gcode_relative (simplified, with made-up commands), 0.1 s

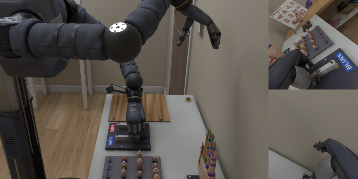R 608 -50 425, 0 0 -100, 100 0 0, 96, tips 15 -12 123, 21 106 124, 4 106 125, -13 107 122, -28 104 102. L 387 -53 36, 3 -8 -100, -8 99 -9, 9, tips 15 -29 124, 15 -63 126, 6 -44 74, -10 -40 66, -22 -39 59. Camera 449 -951 699, -5 89 -45, 100 6 0

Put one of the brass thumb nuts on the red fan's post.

T2 G91 G1 X0.0 Y0.0 Z5.0 A0.0 B0.0 C0.0 S8.9
